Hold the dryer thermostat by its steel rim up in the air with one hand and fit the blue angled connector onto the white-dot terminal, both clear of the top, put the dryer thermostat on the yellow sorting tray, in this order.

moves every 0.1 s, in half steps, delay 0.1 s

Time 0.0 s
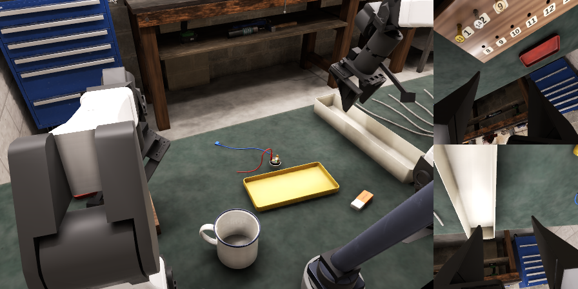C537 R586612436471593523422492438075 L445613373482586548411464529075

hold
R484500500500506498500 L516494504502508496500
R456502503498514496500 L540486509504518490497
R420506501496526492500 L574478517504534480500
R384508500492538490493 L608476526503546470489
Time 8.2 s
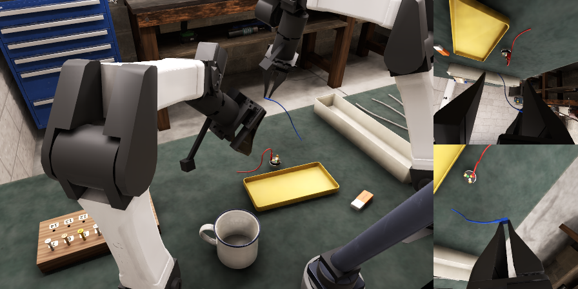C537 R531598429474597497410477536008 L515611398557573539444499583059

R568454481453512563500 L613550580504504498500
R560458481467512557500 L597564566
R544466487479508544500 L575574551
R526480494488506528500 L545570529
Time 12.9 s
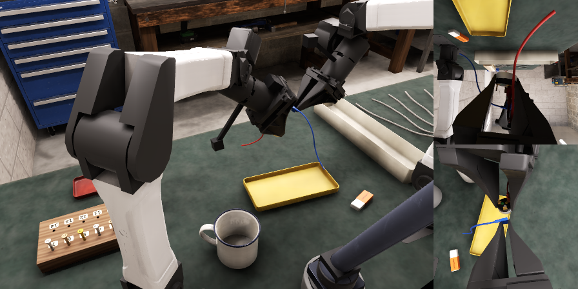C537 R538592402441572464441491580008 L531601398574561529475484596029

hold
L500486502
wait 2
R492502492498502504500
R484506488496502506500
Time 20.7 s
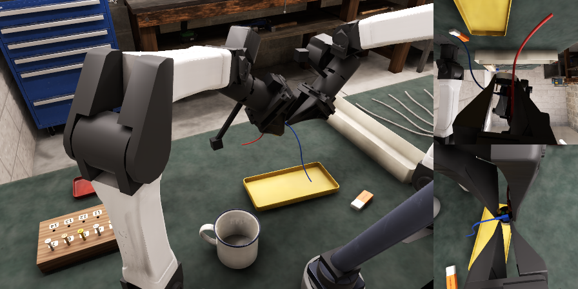C537 R534598400437568462443493582013 L531600398574561529475485596029

R561482539514490502500 L524508496498502500500
R567482537530480503505 L544516483494504500500
R569482529550470503500 L571524467490510502500
R568484525564462505506 L585530455488512502500
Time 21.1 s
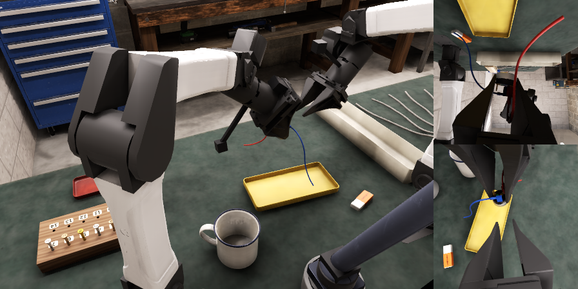C537 R544595406439571465438484576021 L535602396574562526476487596029

R566488519570456503500 L579546453486516504500
R566490519572452499505 L561560459486516504500
R566492519570450495500 L530572475486516506500
R568492519570450491506 L500580488488514506500
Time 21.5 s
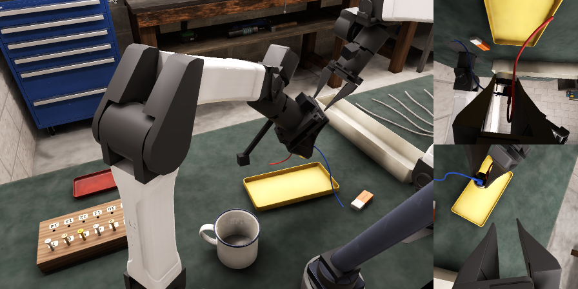C537 R555593410445581481422458546032 L547611388574566514486495599029

R568492521568448487500 L476584494490514504500
R564492521566450485500 L458584499492510502500
R552492517552458485500 L448580503
R540492511538468489500 L450570505498504500500
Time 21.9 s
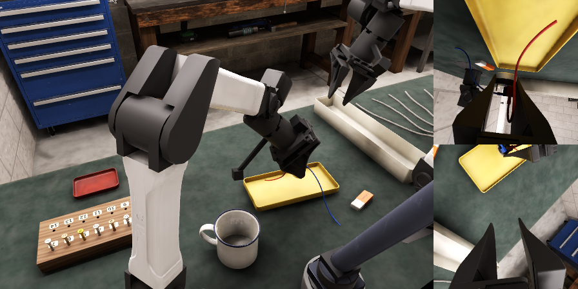C537 R566593413455589499411455503038 L543625387572569505493501600029

R524494510524482494500 L464554503
R512496506512492496503 L478536502
L490520500
hold
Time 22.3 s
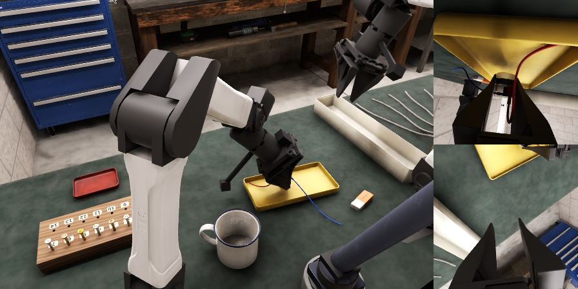C537 R570592414458591505410459488038 L537634388572569504494501600029

hold
R502496502504498500503
hold
R502496502502500500500
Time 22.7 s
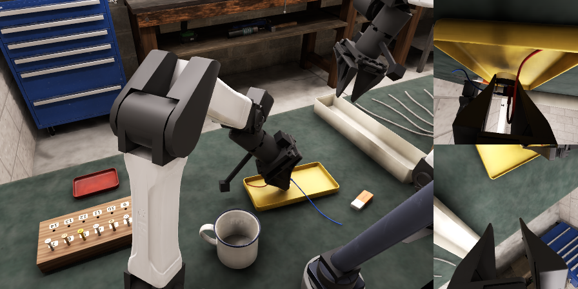C537 R570592414458591506410459487041 L536634388572569504494501600029

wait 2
L504510496498500500500
L508514494496500500500
L508516496
L510516496
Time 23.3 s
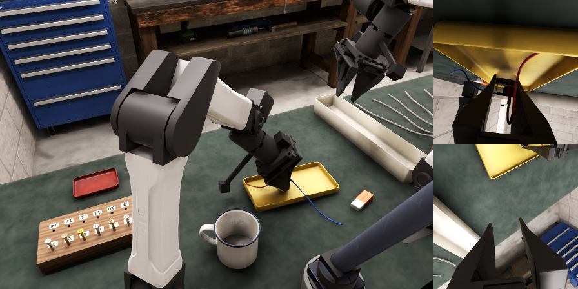C537 R570592414458591506410459487041 L537635387572569503494502600029

L508514496
L506510498
hold
L502508498
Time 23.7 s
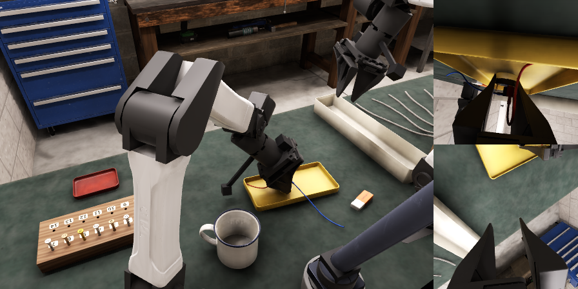C537 R570592414458591506410459487041 L538636387572569503494502600029

hold
hold
L500500500500500500500
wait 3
L500500500500500500513
hold
hold
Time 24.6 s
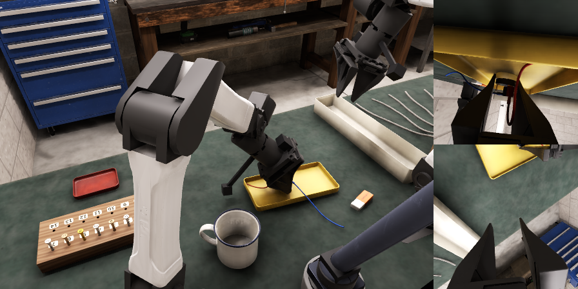C537 R570592414458591506410459487041 L538636387572569504493502600042

L502502498
L502498500
L504492500
L504484502
L504474502
L502460502
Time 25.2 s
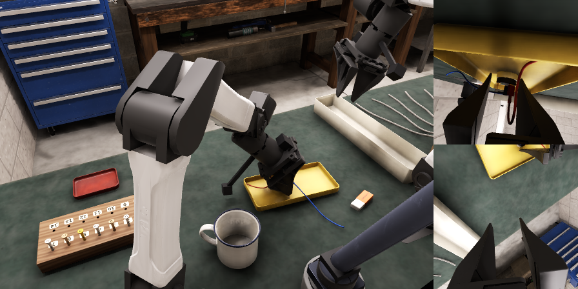C537 R570592414458591506410459487041 L538635387572569503494502600042

L498444504504500498500
L494430502506500498505
L492420494
L486416484502502500511
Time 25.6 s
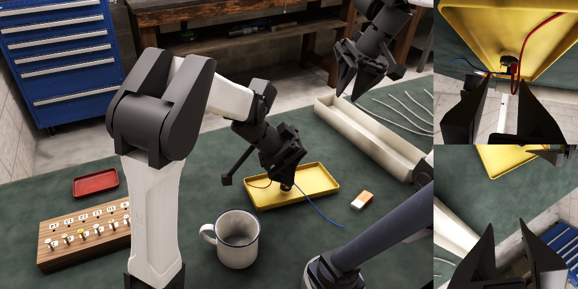C537 R570592414458591506410459487041 L537625387573568504494500600047

L480412476
L478416474500500500503
L482430478
L488450484
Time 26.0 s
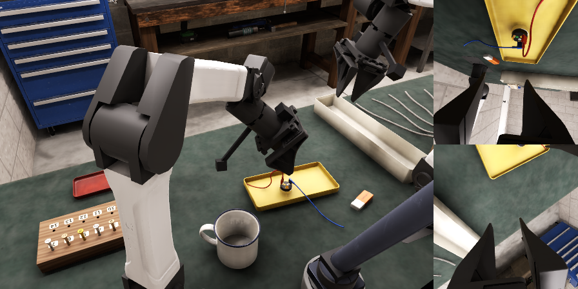C537 R570592414458591506410459487041 L534613384572569504494501600060

L494470492
hold
L498490500
hold
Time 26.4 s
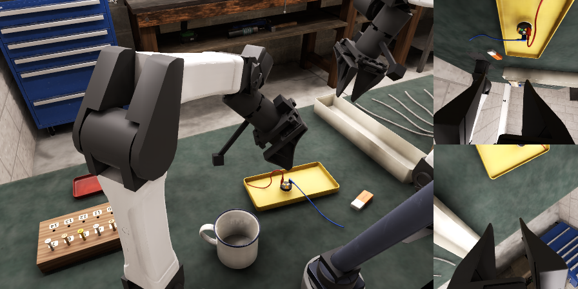C537 R570592414458591506410459487041 L533609382572569504494501600060

hold
hold
hold
hold
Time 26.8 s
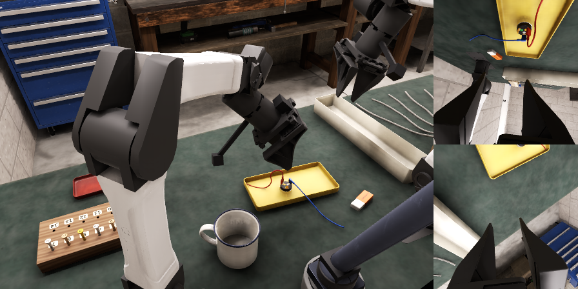C537 R570592414458591506410459487041 L533609382572569504494501600060

hold
hold
hold
hold
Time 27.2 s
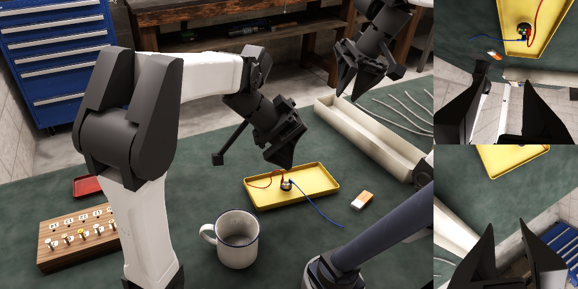C537 R570592414458591506410459487041 L533609382572569504494501600060

done
